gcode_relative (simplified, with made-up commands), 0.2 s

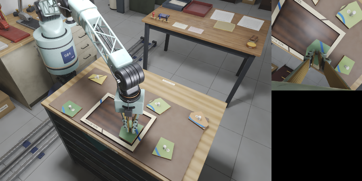R 1029 -348 74, 0 0 -100, 88 48 0, 14. Base. Camera 1345 -771 882, -39 58 -72, 82 57 1

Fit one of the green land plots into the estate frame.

G91 G1 X1.2 Y-1.6 Z-4.5 A0.0 B0.0 C0.0 S0.5
